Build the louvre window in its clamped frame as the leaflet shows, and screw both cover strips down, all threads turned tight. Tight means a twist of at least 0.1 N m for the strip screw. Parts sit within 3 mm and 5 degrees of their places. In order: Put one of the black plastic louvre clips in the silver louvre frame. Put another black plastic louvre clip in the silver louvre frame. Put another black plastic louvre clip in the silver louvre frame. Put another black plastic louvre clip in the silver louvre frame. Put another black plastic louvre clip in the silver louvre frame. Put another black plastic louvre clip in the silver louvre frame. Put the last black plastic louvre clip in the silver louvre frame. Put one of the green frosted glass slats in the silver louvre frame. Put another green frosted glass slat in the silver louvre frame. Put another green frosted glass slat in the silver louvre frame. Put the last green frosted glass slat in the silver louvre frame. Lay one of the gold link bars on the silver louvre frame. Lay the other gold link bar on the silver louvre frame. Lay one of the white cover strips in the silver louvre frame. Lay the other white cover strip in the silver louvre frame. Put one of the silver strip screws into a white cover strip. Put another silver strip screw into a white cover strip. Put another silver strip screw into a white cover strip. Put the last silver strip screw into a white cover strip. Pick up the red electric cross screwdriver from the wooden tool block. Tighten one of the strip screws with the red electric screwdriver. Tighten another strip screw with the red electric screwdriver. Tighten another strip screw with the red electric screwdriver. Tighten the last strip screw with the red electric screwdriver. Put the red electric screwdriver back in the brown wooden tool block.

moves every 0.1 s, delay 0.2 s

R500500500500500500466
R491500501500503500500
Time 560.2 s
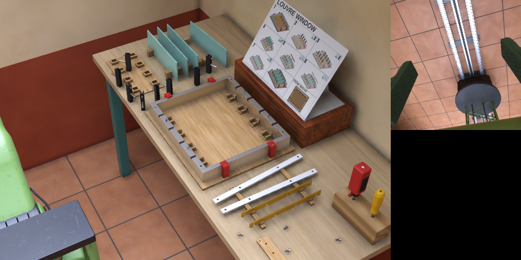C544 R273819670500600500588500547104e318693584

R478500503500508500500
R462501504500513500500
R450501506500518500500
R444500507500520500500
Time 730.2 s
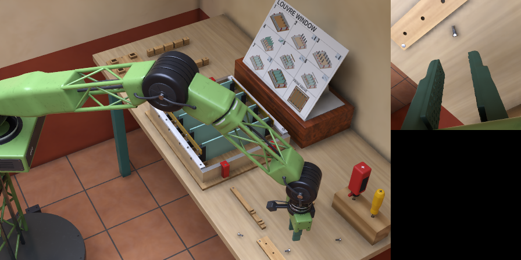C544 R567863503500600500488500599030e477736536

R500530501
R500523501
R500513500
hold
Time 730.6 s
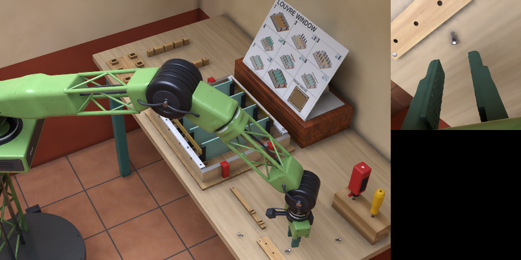C544 R567874503500600500488500599030e480743535

hold
hold
hold
R500509500500501500489
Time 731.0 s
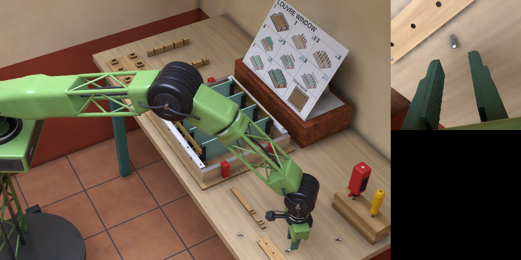C544 R567875503500600500488500599030e480743535

R500518500
R500522500500501500500
R500517500
R500514500
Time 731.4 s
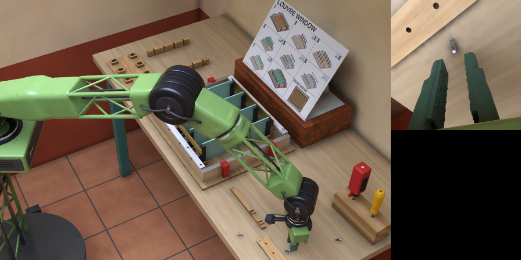C544 R567882503500600500489500599019e481748534

R500513500500500500481
R500508500
hold
hold
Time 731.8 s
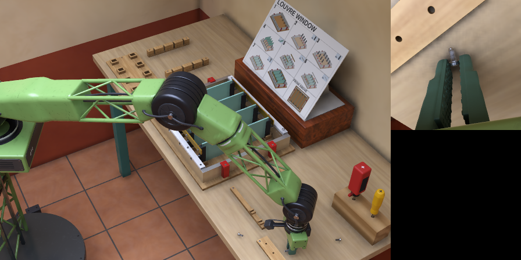C544 R567886503500600500489500599010e482751534

R500499500
R500490500
R500482500
R500485500
hold
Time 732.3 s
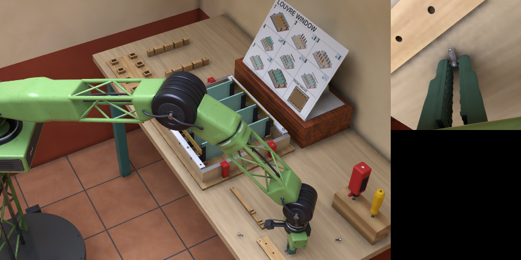C544 R567884503500600500489500599010e481748534

R500500500
hold
hold
hold
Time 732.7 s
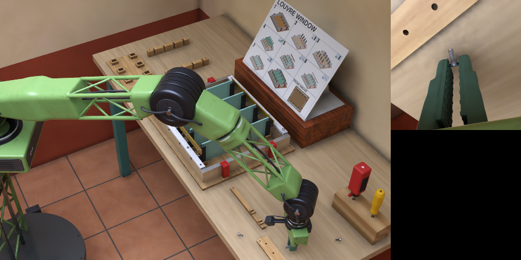C544 R567881503500600500489500599010e481747534

hold
R500500501
hold
hold
hold
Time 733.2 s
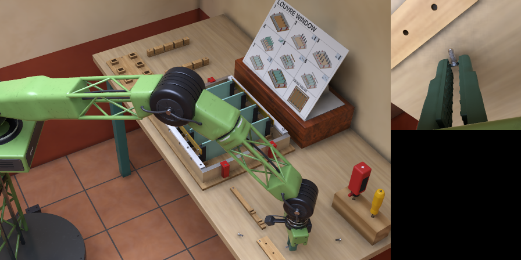C544 R567881503500600500489500599010e481747534

R488498510503493503500
R474495522508486506500
R463491534512479508500
R454491542516473509500
R451490546519471508500
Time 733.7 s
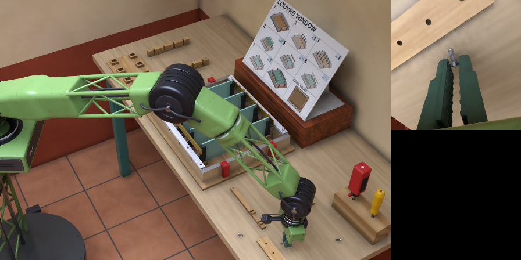C544 R560880510494600507475492597010e480742536

R450489547522471507500
R452488547524472505500
R454488547525473503500
R456487546526474501500
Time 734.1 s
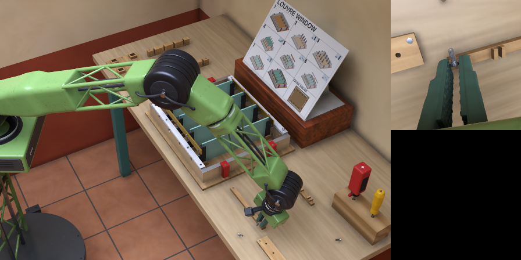C544 R539875530477593529440463571010e477733539

R458486546528476499500
R461486545530478497500
R463487543531479495500
R466487542531481493500
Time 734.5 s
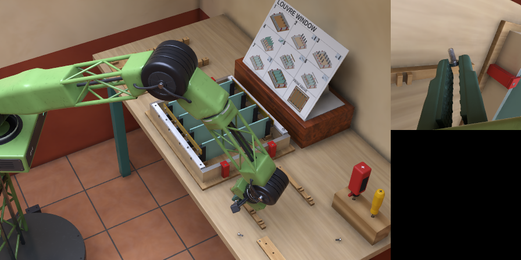C544 R520870550463578551420445525010e476730541

R468485541532483492500
R471485540532486490500
R474486537533489488500
R476485535533491486500
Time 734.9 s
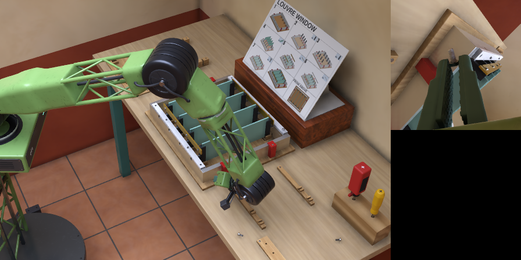C544 R506864569454555570414455478010e477731543

R480487531531493486500
R486494523524496488500
R491502515517498492500
R495504507509499496500
